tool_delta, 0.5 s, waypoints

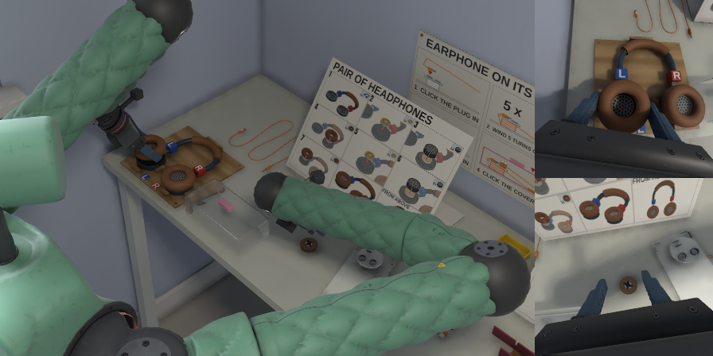R 101 1246 1244, 38 82 42, 74 0 -67, 60. L -291 1268 1538, 50 82 27, 47 0 -88, 79. Camera 1324, 0 67 75, 100 -1 0

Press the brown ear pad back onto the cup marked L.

R500500500 L490500516500500500491
